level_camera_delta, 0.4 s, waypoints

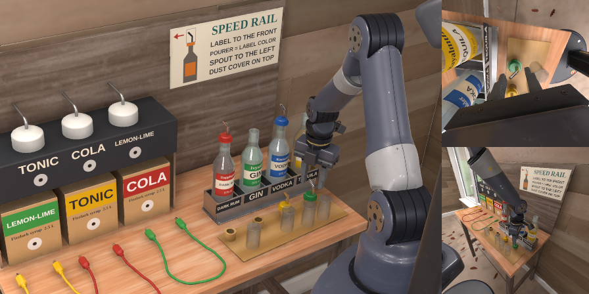R 296 1038 1491, 0 100 1, 85 0 -53, 41. Base. Camera 1125, 2 53 85, 100 -5 0

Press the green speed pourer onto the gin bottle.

R500536501500500500500 B500500500
